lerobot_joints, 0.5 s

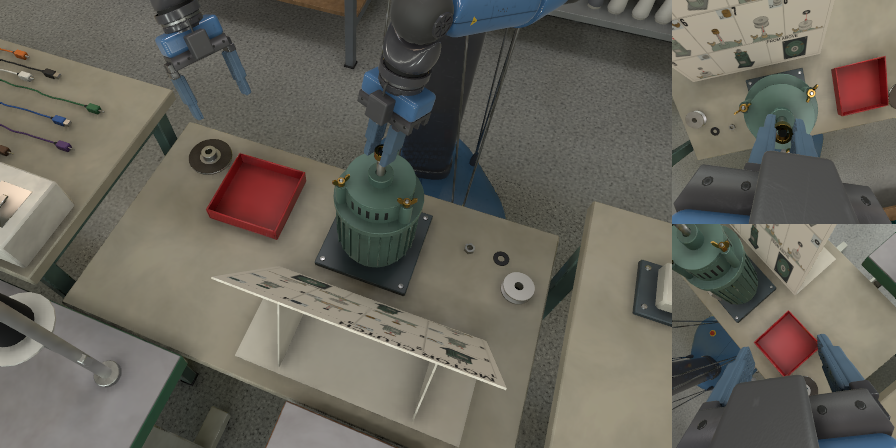R joints 45 -1 111 32 -109 -83, 394 -373 303, 33 37 -87, 75 -67 0, 80. L joints -41 13 98 -2 -95 8, 452 -93 301, 22 -14 -97, -54 -84 0, 22. Torso joints 844. Base. Camera 938 -45 914, -49 -13 -86, -20 98 -3
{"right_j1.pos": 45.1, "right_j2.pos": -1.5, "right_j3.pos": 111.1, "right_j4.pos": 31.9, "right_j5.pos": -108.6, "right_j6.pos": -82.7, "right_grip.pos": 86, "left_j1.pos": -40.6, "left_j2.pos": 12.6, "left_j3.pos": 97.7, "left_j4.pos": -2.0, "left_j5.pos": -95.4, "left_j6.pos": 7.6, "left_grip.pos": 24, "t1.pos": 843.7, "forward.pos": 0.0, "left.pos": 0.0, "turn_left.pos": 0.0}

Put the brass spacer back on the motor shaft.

{"right_j1.pos": 45.1, "right_j2.pos": -1.4, "right_j3.pos": 111.0, "right_j4.pos": 31.9, "right_j5.pos": -108.6, "right_j6.pos": -82.7, "right_grip.pos": 86, "left_j1.pos": -40.7, "left_j2.pos": 12.1, "left_j3.pos": 96.1, "left_j4.pos": -2.1, "left_j5.pos": -93.1, "left_j6.pos": 7.7, "left_grip.pos": 0, "t1.pos": 843.8, "forward.pos": 0.0, "left.pos": 0.1, "turn_left.pos": 0.0}
